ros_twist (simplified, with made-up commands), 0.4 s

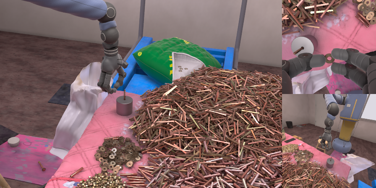R 982 9 167, 6 2 -100, -41 -91 -4, 9, tips 0 -18 158, 15 13 160, -15 15 160. Camera 1452 -1501 1023, -19 85 -48, 97 24 4

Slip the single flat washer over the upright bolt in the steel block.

twist: {linear: {x: 0.029, y: 0.159, z: 0.014}, angular: {x: 0.03, y: -0.10, z: 0.00}}
gripper: {position: 0.000}
thumb: {thumb_x: 0.000, thumb_y: 0.000, thumb_z: 0.000}
index: {index_x: 0.000, index_y: 0.000, index_z: 0.000}
middle: {middle_x: 0.000, middle_y: 0.000, middle_z: 0.000}
